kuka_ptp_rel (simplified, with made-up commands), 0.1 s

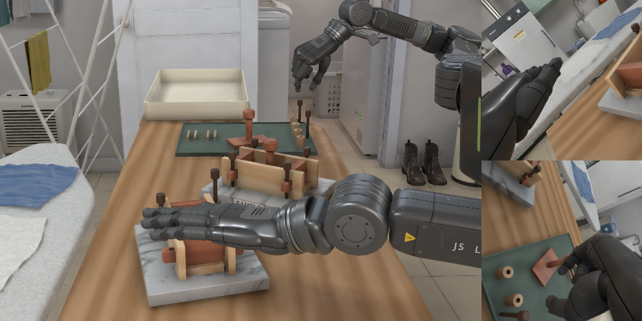R joints 93 126 -64 121 106 -64 -29, 279 -534 163, 16 -28 -95, 94 35 6, 18, tips 15 24 124, 15 71 126, 6 43 74, -10 40 66, -21 39 59. L joints 96 50 -87 83 97 -26 -9, 679 194 110, 39 -29 -87, -70 52 -49, 29, tips 55 -104 74, 26 -141 101, 4 -155 100, -17 -145 97, -40 -123 85. Torso joints 203. Base. Camera 806 837 506, -23 -91 -35, -97 25 0

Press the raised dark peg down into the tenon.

R: PTP_REL {A1 0.32, A2 1.02, A3 -2.17, A4 -0.82, A5 0.06, A6 0.80, A7 -1.97}
R: GRIP(18.8)
L: GRIP(29.5)
